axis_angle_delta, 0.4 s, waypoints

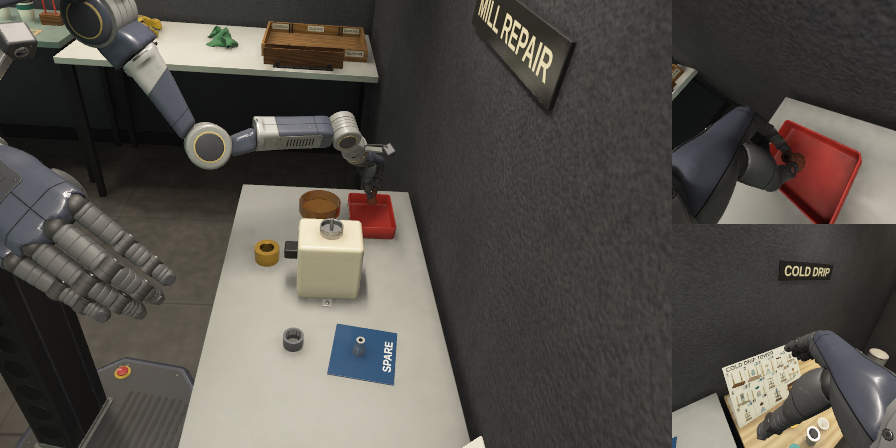R 426 -357 502, 57 25 -78, 69 -67 28, 96, tips 15 -12 123, 21 106 124, 4 106 125, -13 107 122, -28 104 102. L 614 427 103, 10 -5 -99, -40 -92 1, 4, tips 17 -32 124, 16 -58 126, 7 -45 63, -10 -43 56, -22 -41 51. Base. Camera 632 -660 800, -8 80 -60, 99 15 7

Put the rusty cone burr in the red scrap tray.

right position: 0.0 0.0 0.0; rotation: -0.58 -0.82 -0.03 0.1
left position: 0.4 1.2 -1.1; rotation: 0.45 -0.41 0.80 0.7; gripper: 0.0; thumb: 0.1 -1.5 -0.4; index: 0.2 1.7 -0.7; middle: 0.0 0.0 0.0; ring: 0.0 0.0 0.0; little: 0.1 0.1 0.1
base: 0.0 0.0 0.0
